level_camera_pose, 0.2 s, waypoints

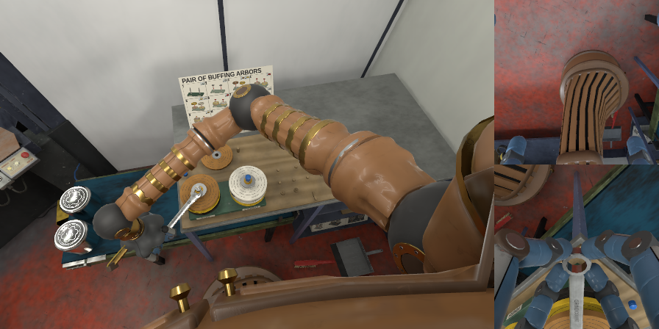R -293 829 184, 4 100 8, -21 -7 98, 24, tips 0 -20 177, 20 0 177, 2 23 178, -23 -1 178. L -613 629 -326, 0 100 0, -79 0 61, 195, tips 0 110 179, 110 0 179, 0 -110 179, -110 0 179. Base. Head -17 60. Camera 988, 0 87 50, 100 0 0
R427707296504600508479493598024t500500500i500500500m500500500r500500500 L347657168500600500421500561195t500500500i500500500m500500500r500500500 B500500500 E500500

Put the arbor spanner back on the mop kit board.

R426705292504600508479493598008t499508496i488502494m490465475r532512477
